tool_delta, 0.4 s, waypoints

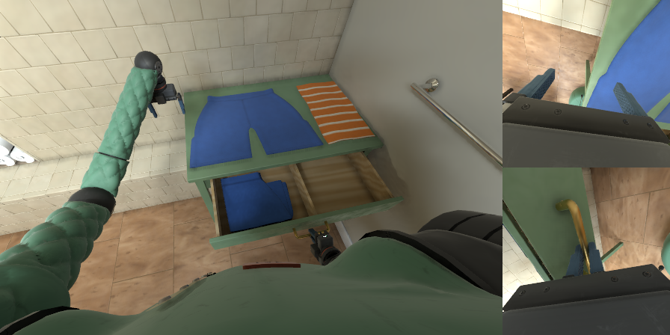R 249 806 220, -16 66 73, 15 75 -65, 12. L -360 572 678, 0 100 0, 98 0 21, 110. Base. Camera 1535, 0 83 56, 100 0 0

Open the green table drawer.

R500508491500500501489 L500500500 B500500500
